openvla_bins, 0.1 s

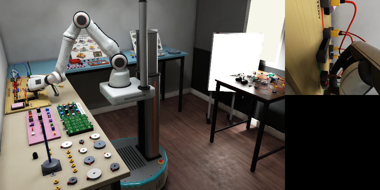R -800 -31 1711, -46 25 85, -87 6 -49, 0, tips 21 54 154, 26 77 158, 9 64 89, -15 62 79, -31 60 72. Base. Camera 1516, -2 -92 -39

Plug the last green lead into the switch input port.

128 128 128 128 128 128 0 128 128 128 128 128 128 128 128 128 128 128 128 128 128 128 128 128 128
